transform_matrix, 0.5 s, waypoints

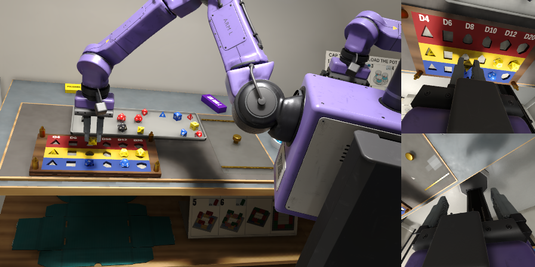R 357 19 1114, 0 0 -100, 0 -100 0, 94. L 206 634 929, 0 -1 -100, 33 -94 1, 20. Base. Camera -661 319 1519, 86 3 -50, 15 -97 19
right matrix: 1.000 0.000 -0.001 0.357 0.000 -1.000 0.001 0.019 -0.001 -0.001 -1.000 1.114; gripper: 0.094
left matrix: 0.944 0.329 0.003 0.206 0.329 -0.944 -0.006 0.634 0.001 0.007 -1.000 0.929; gripper: 0.020
base: 0.000 0.000 0.000

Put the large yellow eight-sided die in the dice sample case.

right matrix: 1.000 0.000 -0.001 0.358 0.000 -1.000 0.001 0.018 -0.001 -0.001 -1.000 1.114
left matrix: 0.937 0.350 -0.001 0.200 0.350 -0.937 0.002 0.638 0.000 -0.002 -1.000 0.913; gripper: 0.015
